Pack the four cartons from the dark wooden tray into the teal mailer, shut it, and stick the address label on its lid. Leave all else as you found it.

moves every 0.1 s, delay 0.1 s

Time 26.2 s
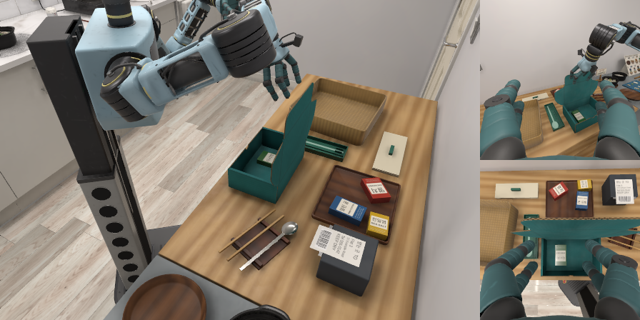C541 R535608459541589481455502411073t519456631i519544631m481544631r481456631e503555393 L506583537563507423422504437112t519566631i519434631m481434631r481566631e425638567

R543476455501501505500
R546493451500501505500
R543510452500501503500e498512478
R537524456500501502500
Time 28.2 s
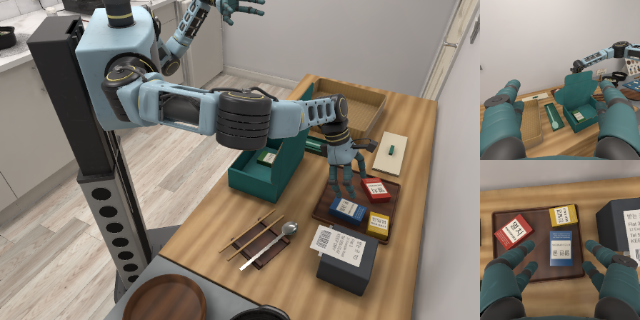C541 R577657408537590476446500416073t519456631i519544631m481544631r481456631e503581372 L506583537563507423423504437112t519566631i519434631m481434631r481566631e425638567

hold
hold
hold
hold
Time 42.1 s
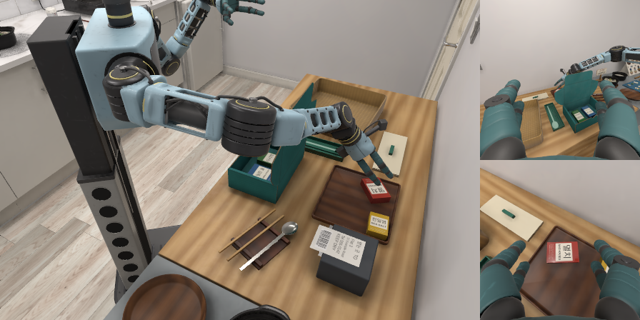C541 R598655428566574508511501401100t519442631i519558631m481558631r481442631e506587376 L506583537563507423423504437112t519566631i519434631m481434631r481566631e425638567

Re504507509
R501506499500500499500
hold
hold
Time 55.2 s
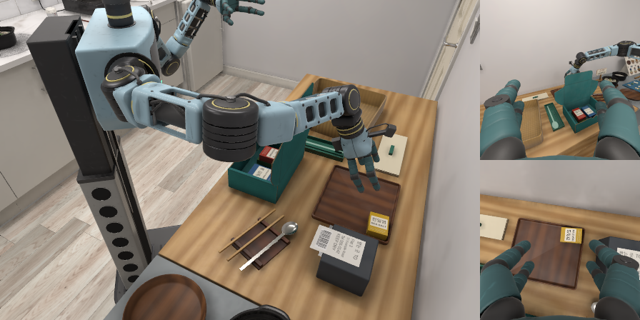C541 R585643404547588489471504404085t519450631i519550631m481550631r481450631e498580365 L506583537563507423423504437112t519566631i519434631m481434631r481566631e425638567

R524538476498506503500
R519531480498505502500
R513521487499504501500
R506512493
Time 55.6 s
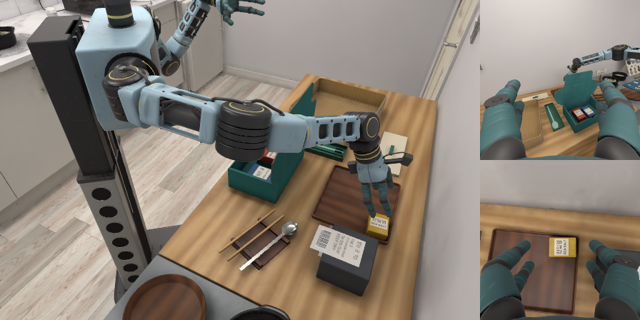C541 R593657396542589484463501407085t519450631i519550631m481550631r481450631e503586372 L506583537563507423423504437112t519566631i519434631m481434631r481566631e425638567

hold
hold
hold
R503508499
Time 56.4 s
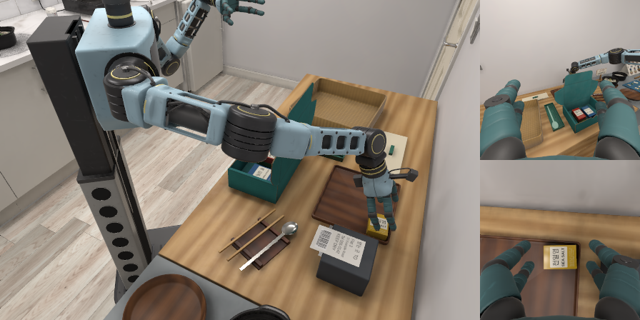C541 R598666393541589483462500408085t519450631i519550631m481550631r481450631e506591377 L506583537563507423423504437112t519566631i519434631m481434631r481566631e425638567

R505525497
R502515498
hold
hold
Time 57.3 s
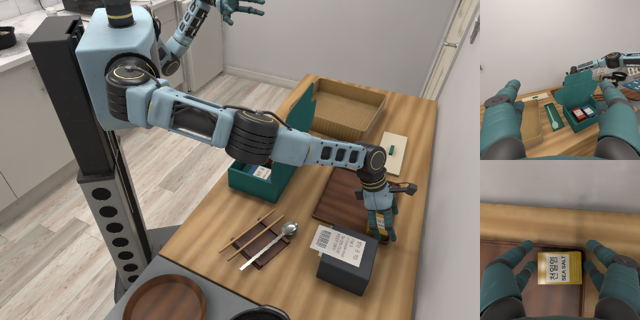C541 R600675392542589483462500407074t519455631i519545631m481544632r481456631e507598383 L506583537563507423423504437112t519566631i519434631m481434631r481566631e425638567

R499500500t500504500i500497500m500497500r500503500
Rt500501500m500498500
Rt500504500i500492500m500493500r500507500
Rt500507500i500488499m500488499r500513499
Rt500508500i500487499m500486499r500514499
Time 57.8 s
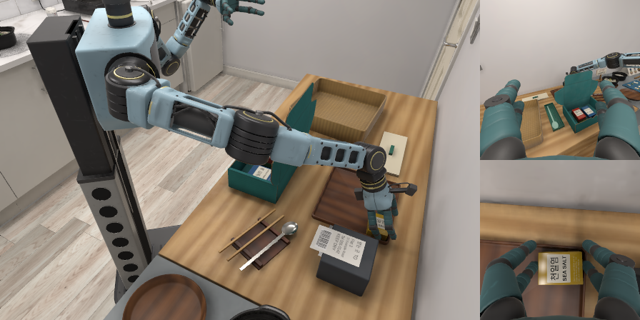C541 R600675392542589483462500407065t519458631i519539631m481542631r481459631e507598383 L506583537563507423423504437112t519566631i519434631m481434631r481566631e425638567

Rt500499500i500504500m500497500r500501500
Rt500497500
R498493500
R498482500500499500500m500496500
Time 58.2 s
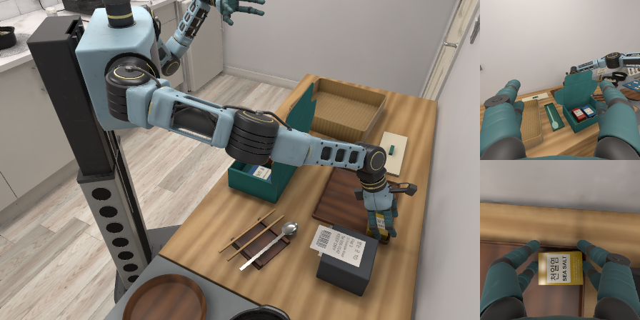C541 R600675392542589483462500407057t519462631i519535631m481542631r481459631e507598383 L506583537563507423423504437112t519566631i519434631m481434631r481566631e425638567

R494467504r500503500
R488454510500497499500
R480446518500496499500m500495499r500504499e491466474
R474443523500495499500
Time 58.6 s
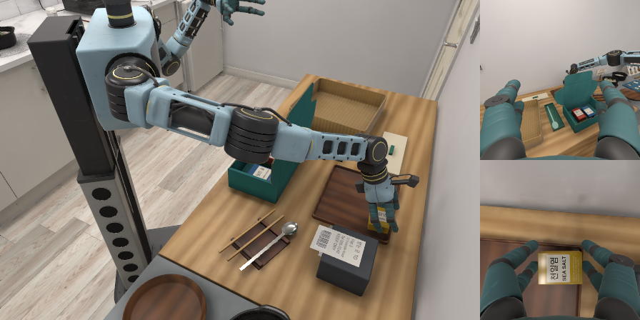C541 R599667393542589484463500407062t519461631i519539631m481542631r481458631e506593378 L506583537563507423422504437112t519566631i519434631m481434631r481566631e425638567

R470443527500494500500m500495499r500505499
R469444529500494500500m500495500
R469444530500493500500m500494500r500506500
R469444530500493500500r500506500
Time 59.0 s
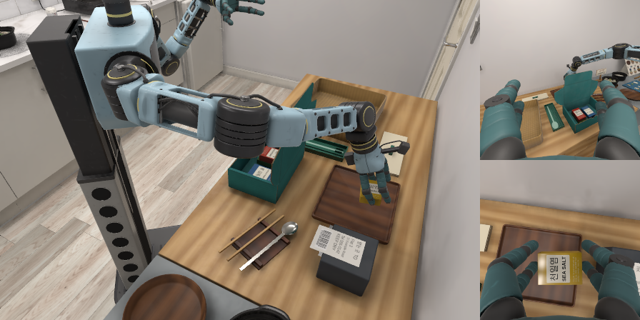C541 R590648402544589486469501405062t519461631i519539631m481541631r481458631e502582370 L506583537563507423422504437112t519566631i519434631m481434631r481566631e424638566

R469444530500494500500
R468444529500494500500r500507500
R469443530500494499500m500493500e492478497
R468444529500494499500r500508500e493477500
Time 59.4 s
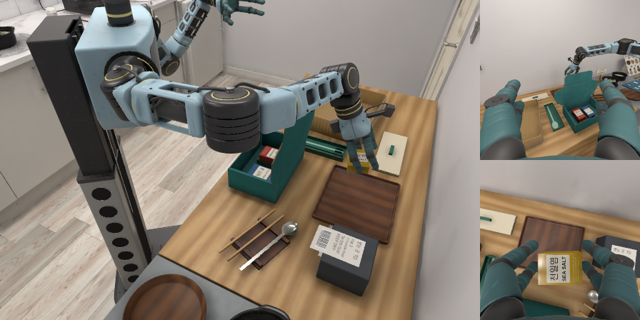C541 R580630412546588490476501403062t519461631i519539631m481541631r481459631e498575365 L506583537563507423422504437112t519566631i519434631m481434631r481566631e424638566

R468444530500493500500
R467444530500493500500
R465447531500492500500m500492500r500508500
R462451533500491500500
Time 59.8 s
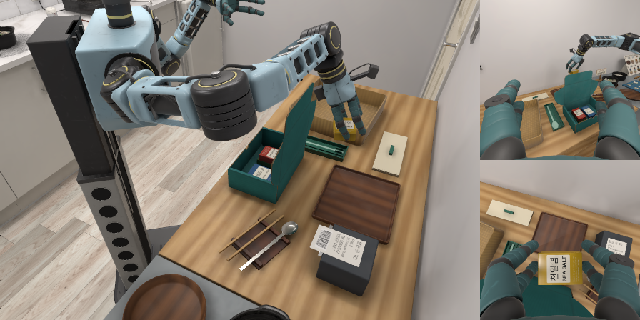C541 R570612422548587493484501401062t519461631i519539631m481541631r481459631e496568365 L506583537563507423422504437112t519566631i519434631m481434631r481566631e425638567

R456459535499489500500m500491500r500509500
R451467537498486500500
R446477537498484500500
R444487537498482500500e497486505
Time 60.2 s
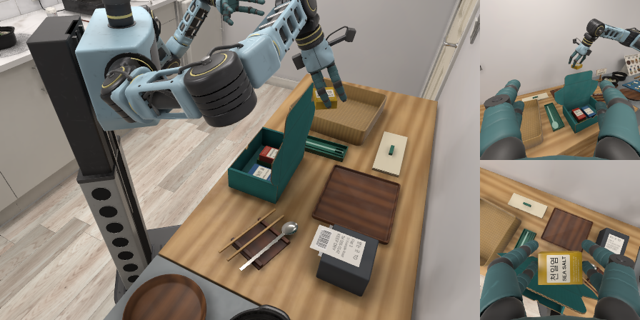C541 R556597433549587498496500400062t519461631i519539631m481541631r481459631e494562367 L506583537563507423422504437112t519566631i519434631m481434631r481566631e425638567

R442498536497481500500m500490500r500510500
R441508535497480500500
R443517532497479501500
R447524528497478501500
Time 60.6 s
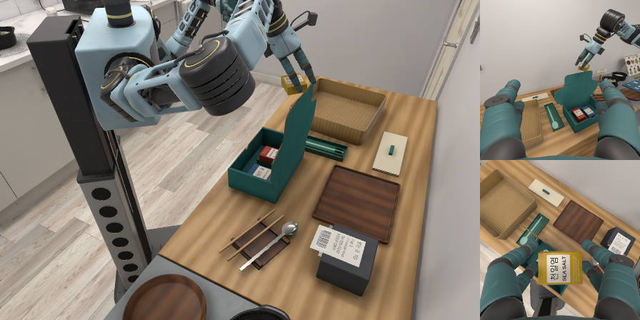C541 R537595445550586505517497401062t519461631i519539631m481541631r481459631e494558368 L506583537563507423422504437112t519566631i519434631m481434631r481566631e425638567

R454531522498477501500m500489499r500511500
R462537516499476502500
R472543508499476502500
R481548502500476503500m500489499e499524485
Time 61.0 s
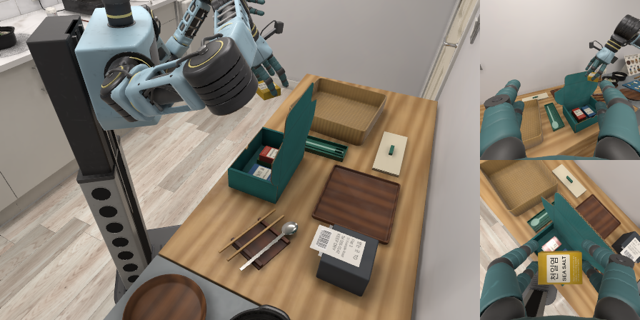C541 R522604454547587515541493409062t519461631i519539631m481541631r481459631e495560369 L506583537563507423422504437112t519566631i519434631m481434631r481566631e425638567

R490552495500477503500r500512499e495528479
R497555490501477503500m500489499e490531475
R502558486501478503500e488536473
R506560484501478503500m500488499e486536474
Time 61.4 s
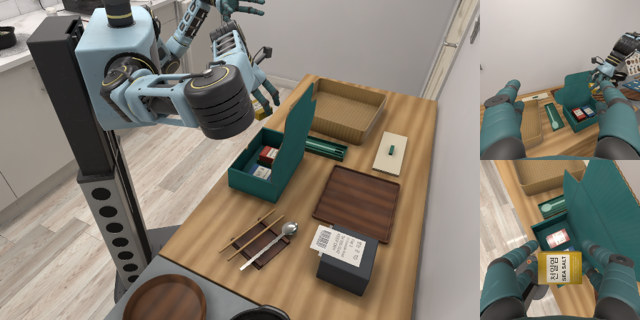C541 R517621454539588526564495423062t519461631i519539631m481540631r481459632e494569363 L506583537563507423422504437112t519566631i519434631m481434631r481566631e425638567

R507560483501478503500r500513499e485532477
R508559483501479503500
R507552484501482502500r500513498
R506541487501486502500
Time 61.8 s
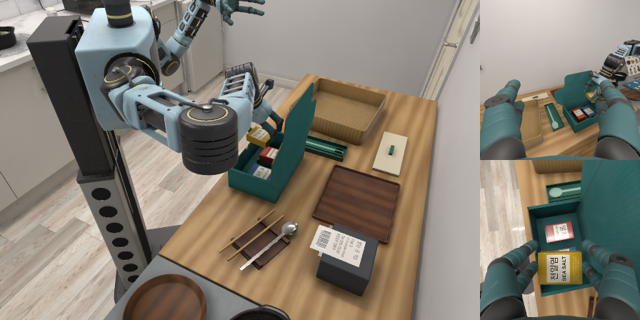C541 R520642449528589536581498442062t519461631i519539631m481540631r481459632e489580355 L506583537563507423423504437112t519566631i519434631m481434631r481566631e425638567

R504526491501490501500m500487499r500513498
R501513496
R500504498
Rr500514499
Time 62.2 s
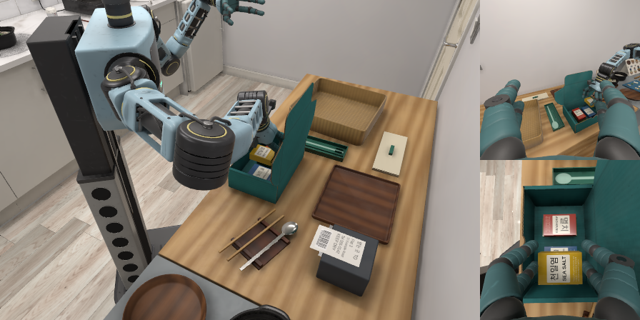C541 R521653446521589541589501454062t519461631i519539631m481540631r481460631e487584353 L506583537563507423423504437112t519566631i519434631m481434631r481566631e425638567

hold
hold
hold
R499510501m500486498
R499521502r500515499
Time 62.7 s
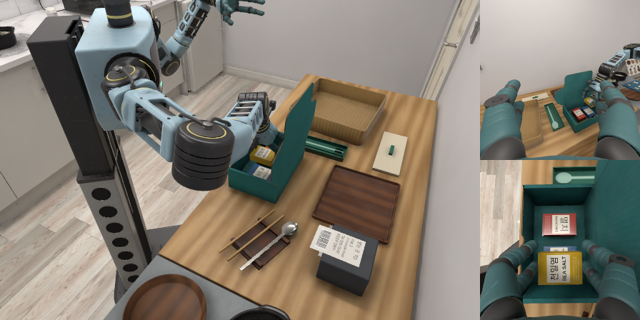C541 R521653446521589541589500454062t519461631i519539631m481540631r481460631e487584353 L506583537563507423423504437112t519566631i519434631m481434631r481566631e425638567

R500533503
R501538502
R500534502m500485499
R499527500
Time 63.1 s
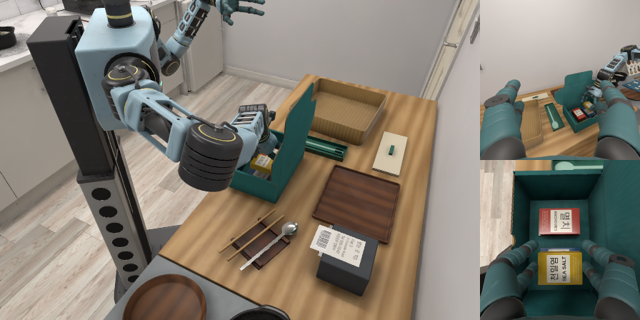C541 R522664447520589541589500454062t519461631i519539631m481540631r481460631e490587355 L506583537563507423423504437112t519566631i519434631m481434631r481566631e425638567

R498515500
Rr500516499
hold
hold
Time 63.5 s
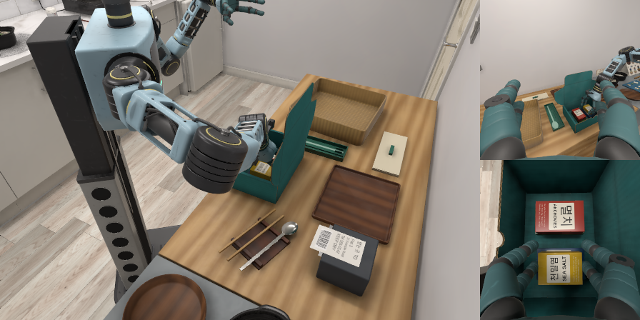C541 R522669447521589541589500454062t519461631i519539631m481540631r481460631e491590357 L506583537563507423423504437112t519566631i519434631m481434631r481566631e425638567

R499499499t500493500i500506500m500490500r500510500
R499498499t500490500i500510500m500495501r500505501
Rm500497501r500503501
R499498499m500498501r500502501
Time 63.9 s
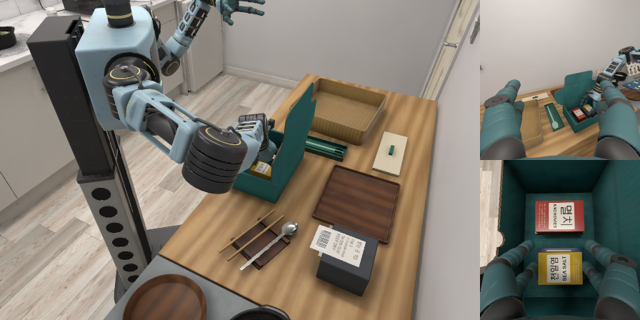C541 R522669447521589541589500454075t519454631i519545631m481541631r481459632e491590356 L506583537563507423423504437112t519566631i519434631m481434631r481566631e425638567

Rm500499500r500501500
Rm500501500r500499500
Rm500501500r500498500
Rm500502500r500497500
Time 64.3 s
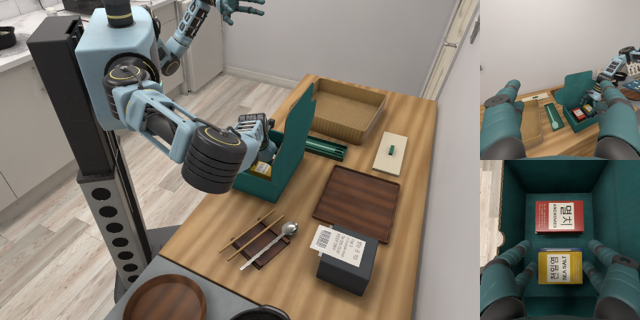C541 R522669446521589541589500454081t519451631i519549631m481543632r481458632e491590356 L506583537563507423423504437112t519566631i519434631m481434631r481566631e425638567

R499494499m500504500r500495500 Lt500488500i500512500m500512500r500488500
R498484498m500505499r500495499e497491496
R497472496m500505499r500495499 Lt500489500i500511500m500511500r500489500
R496462496 Lt500489499i500510499m500510499r500490499
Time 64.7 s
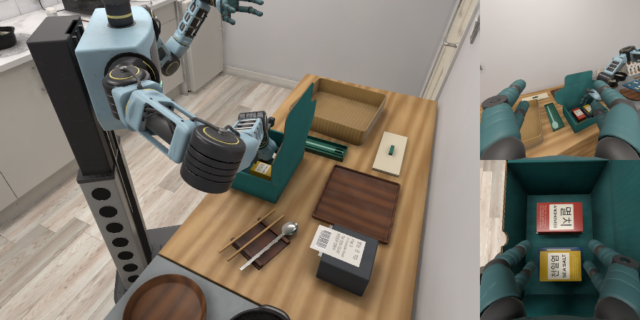C541 R521666446521589541589500454082t519451631i519549631m481546632r481453632e491589356 L506583537563507423423504437096t519555631i519444632m481444631r481556631e425638567

R493459502 Lt500489500i500511500m500511500r500489500
R490459514 Lt500489500i500511500m500511500r500489500
R487460527 Lt500488500i500512500m500512500r500488500
R486458537 Lt500488500i500511500m500511500r500489500
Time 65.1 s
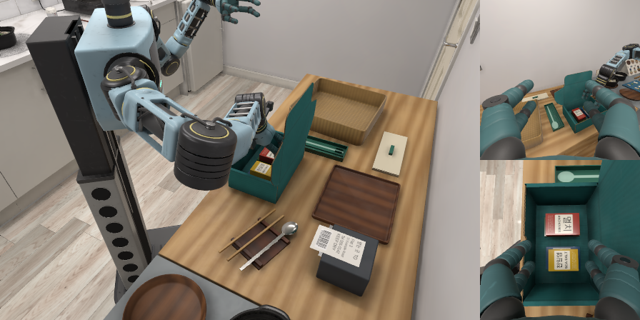C541 R519653448521589541589500454082t519451631i519549631m481549631r481451631e488585354 L506583537563507423423504437072t519543631i519455631m481455631r481545631e425638567

R484456542e526475530 Lt500489500i500511500m500511500r500489500
R483455544 Lt500495500i500505500m500505500r500495500
R482454544 Lt500497500i500505500m500505500r500495500
R483454544 Lt500498499
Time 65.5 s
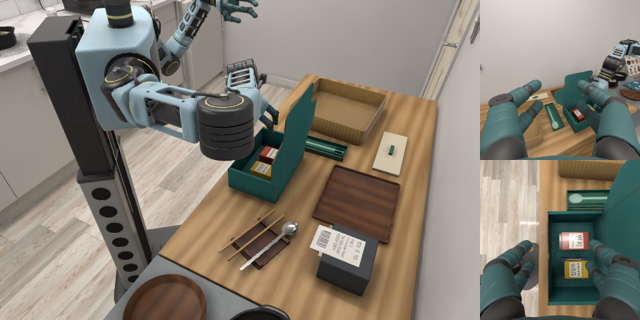C541 R514638462521589540589500454082t519451631i519549631m481549631r481451631e496577363 L506583537563507423423504437051t519532631i519465631m481465631r481535631e425638567

R483455542 Lt500491498i500514497m500514497r500486497
R484458540 Lt500496499i500506499m500506499r500494499
R486463534 Lt500502501i500501500m500501500r500499500
R488471527 Li500496501m500496501r500504501
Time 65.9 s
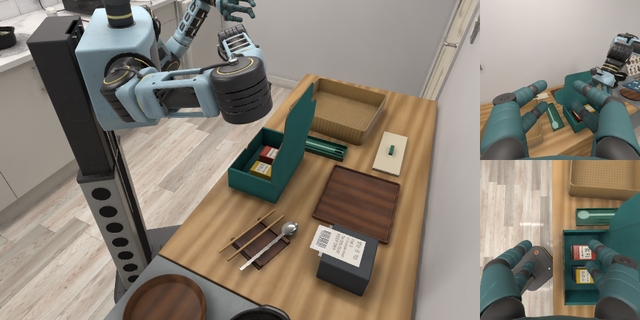C541 R509624476521589540589500454082t519451631i519549631m481549631r481451631e503568376 L506583537563507423423504437036t519526630i519474630m481474630r481526630e425638567

R492481517
Lt500501500
hold
R499499499
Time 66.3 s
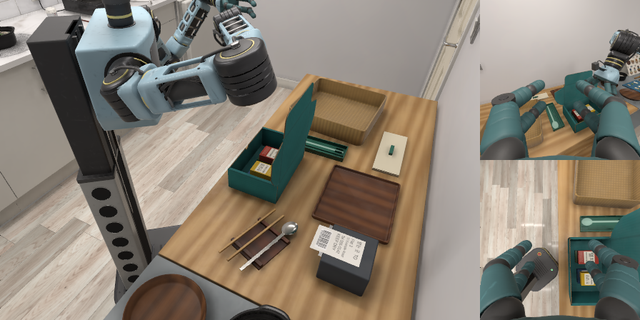C541 R507617482521589540589500454082t519451631i519549631m481549631r481451631e504564384 L506583537563507423423504437044t519531631i519470631m481470631r481530631e425638567

hold
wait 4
R500500498 L498499498
hold
L498499498
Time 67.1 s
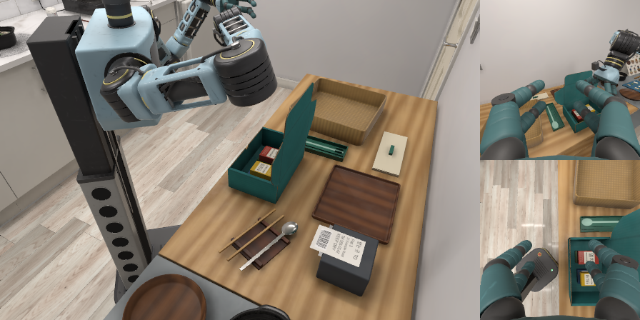C541 R507617482521589540589500454082t519451631i519549631m481549631r481451631e504564384 L506583537563507423423504437044t519530631i519470631m481470631r481530631e425638567

hold
hold
B499502497
B498507488
B495515475
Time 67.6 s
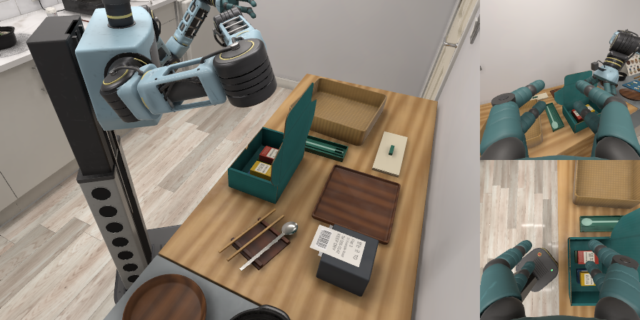C541 R507618481521589540589500454082t519451631i519549631m481549631r481451631e504564383 L506583537563507423422504437044t519530631i519470631m481470631r481530631e425639567

B493523460
B491531448
R497499502 B489537438
B488542430
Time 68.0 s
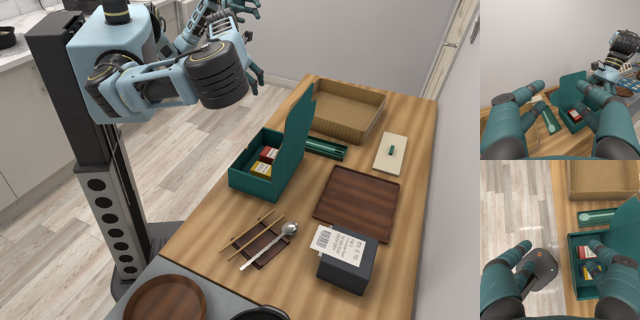C541 R504617479526589538582500443082t519451631i519549631m481549631r481451631e492564382 L509583534553507416415504447044t519530631i519470631m481470631r481530631e431639573

B488545424
B488547420
B487547419
B487546421
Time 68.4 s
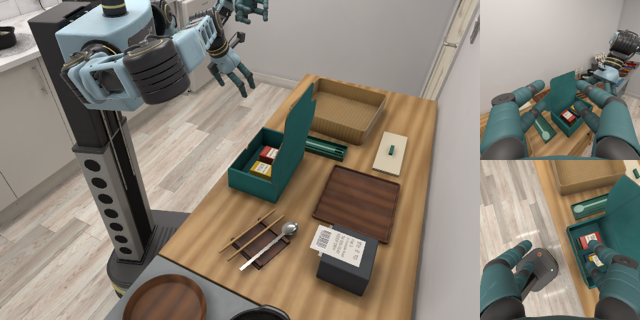C541 R498617477533589531568500427082t519451631i519549631m481549631r481451631e466564385 L515583530534507406406504467044t519530631i519470631m481470631r481530631e447639584

B488544425
B489540432
B490535441
B492528452
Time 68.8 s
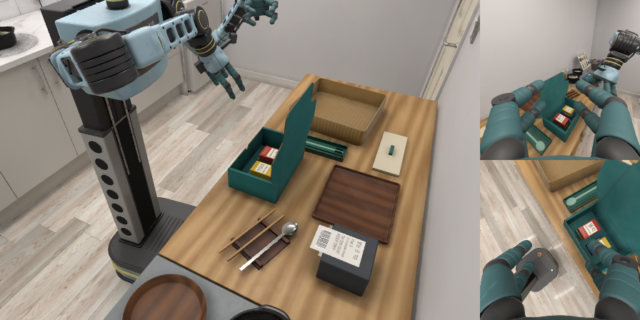C541 R492617477539589524552500414082t519451631i519549631m481549631r481451631e441564393 L520583524514507401401504487044t519530631i519470631m481470631r481530631e465638591

B494521465
B496512479
hold
hold
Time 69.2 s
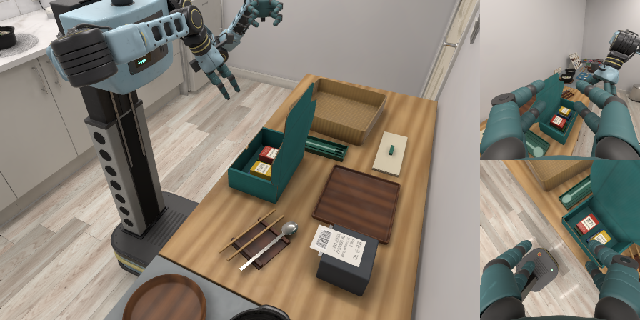C541 R490618477541589520544500410082t519451631i519549631m481549631r481451631e429564399 L522583522505507400400504496044t519530631i519470631m481470631r481530631e474638594

hold
hold
hold
hold
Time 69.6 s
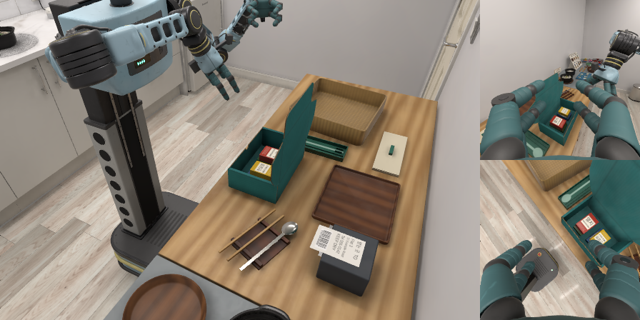C541 R489618476541589520544500410082t519451631i519549631m481549631r481451631e429564399 L521583521505507400400504496044t519530631i519470631m481470631r481530631e474639593

hold
hold
hold
R499499500
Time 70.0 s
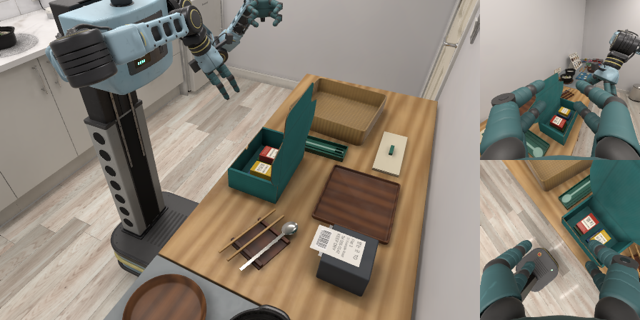C541 R489617476541589520544500410082t519451631i519549631m481549631r481451631e429564399 L521583521505507400400504496044t519530631i519470631m481470631r481530631e474639593

R499498502502498500500
R499495505504496500500e501512496
R499492506507493500500e499520492
R500489507510491499500e498529489
R502486505514490498500e495537487
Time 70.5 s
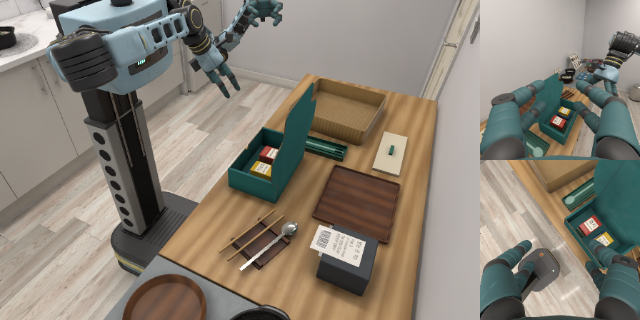C541 R489616478540588525547504412082t519451631i519549631m481549631r481451631e429567398 L521583521505507400400504495044t519530631i519470631m481470631r481530631e474639593

R503482501516489497500e492544486
R505480494518488495500e486549485
R507479485519489493500e480552486 Le501499500
R510480473519490491500e473554486
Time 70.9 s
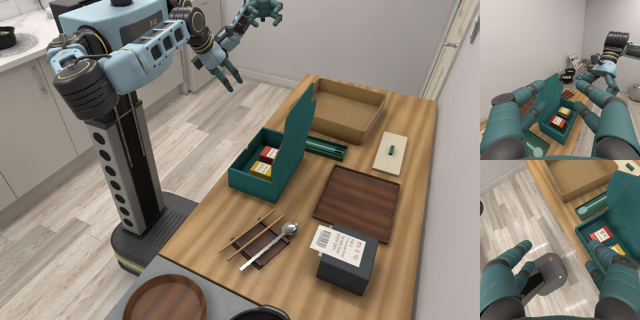C541 R491611479537582544558516420082t519451631i519549631m481549631r481451631e427580393 L521583521505507400400504496044t519530631i519470631m481470631r481530631e474639594

R510483460518493488500e468554490
R510489447516496486500e459552491
R507495436513499485500e454547494
R503502427509501484500e448539496
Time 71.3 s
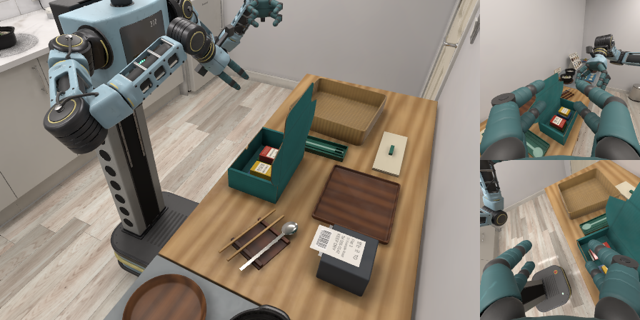C541 R494604468541565564568524431082t519451631i519549631m481549631r481451631e417598389 L521583521505507400400504496044t519530631i519470631m481470631r481530631e474639594

R497507421505503484500e446532499
R491512419500504484500e445524501
R486514421496505484500e447516503
R482515426492505486500e451508504
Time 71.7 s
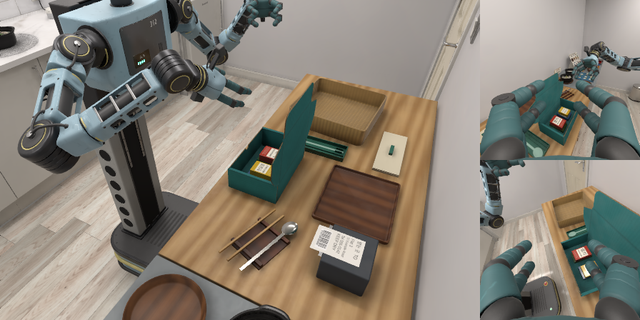C541 R495605443553551568571518431082t519451631i519549631m481549631r481451631e399609388 L521583521505507400400504496044t519530631i519470631m481470631r481530631e474639594

R479513432489504487500e455500504
R478511440487502489500
R478509449486501491500
R480506459487500492500
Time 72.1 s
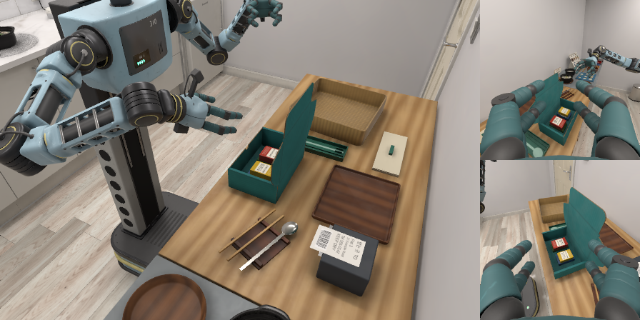C541 R489610419564548560569499427082t519451631i519549631m481549631r481451631e383611389 L521583521505507400400504496044t519530631i519470631m481470631r481530631e474638593

R483504468488500494500e480487501
R486502476490499495500e483489501
R490500483492499497500e489490500
R493500490495499498500e494493500
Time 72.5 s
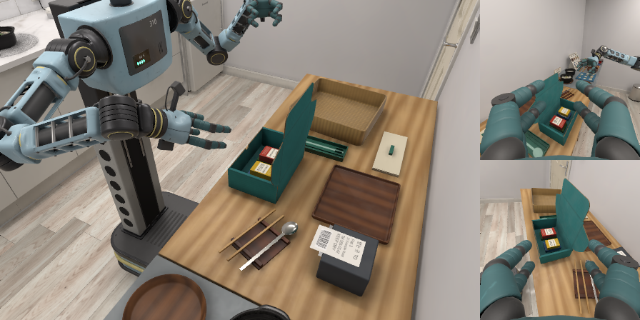C541 R484612407568550553568484429082t519451631i519549631m481549631r481451631e375607390 L521583521505507400400504496044t519530631i519470631m481470631r481530631e474638593

Re497497500
R498500499
R499499501499500500500
hold
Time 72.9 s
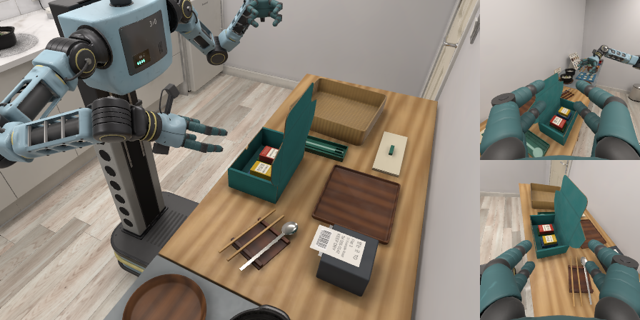C541 R482612404568551552568479430082t519451631i519549631m481549631r481451631e373606390 L521583521505507400400504496044t519530631i519470631m481470631r481530631e474638594

R499499501
hold
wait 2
R499499502
hold
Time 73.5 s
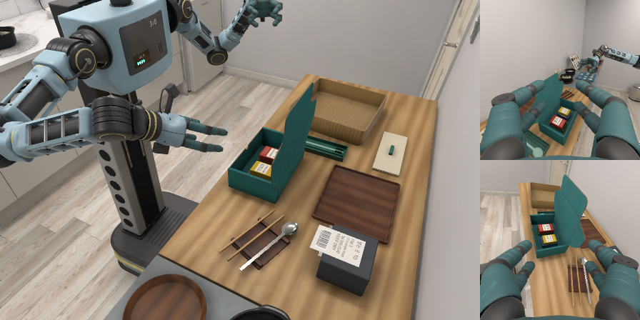C541 R482612404568552551568479430082t519451631i519549631m481549631r481451631e373606390 L521583521505507400400504496044t519530631i519470631m481470631r481530631e474638594

hold
hold
hold
R504503500t500511500i500489500m500488500r500512500 L506507496502501499500t500488500i500511500m500511500r500489500
R509506499 L513516491504501498500t500492499i500511498m500511498r500489498
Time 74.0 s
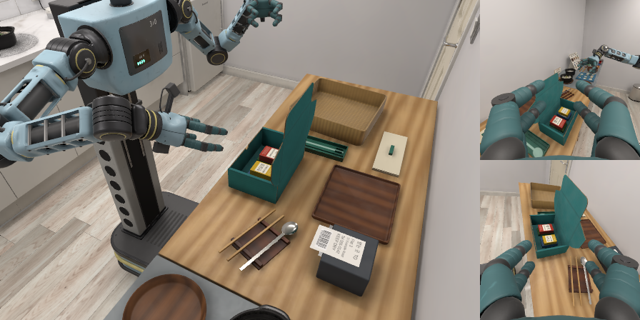C541 R482611404568552551568479430081t519451631i519549631m481549631r481451631e373605390 L521583521505507400400504496044t519530631i519470631m481470631r481530631e474638594

R517511497t500511500i500489500m500488500r500512500 L524528484508502497500t500497500i500504500m500504500r500496500
R522515496t500511500i500489500m500488500r500511500 L531537479510502496500t500496500i500504500m500504500r500495500
R528518495t500512500i500488500m500488500r500512500 L536543475512503496500t500493498i500509498m500509498r500491498
R531521495500501500500t500512500i500488500m500488500r500512500 L538545474512503495500t500481493i500527489m500527489r500473489
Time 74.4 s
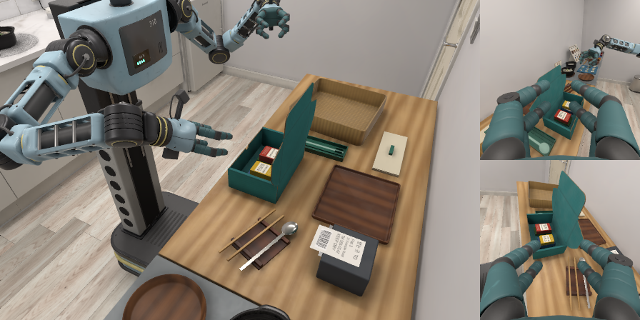C541 R488615403568552551568479430053t519466631i519536631m481534631r481465631e377606389 L529592515502515401400508499027t519522631i519478631m481478631r481521631e477637593

R533522494t500513500i500488500m500488500r500512500 L539546473513503495500t500496499i500506499m500506499r500494499
R534523495t500506500i500489500m500493500r500511500 L539546474513502495500t500490497i500516494m500516494r500484494
R534522495500500500500t500506500i500494500m500495500r500506500 L538546474513502495500t500508504i500487505m500488505r500512505
R534522495t500502499i500498499r500502499 L538545474513502495500t500507503
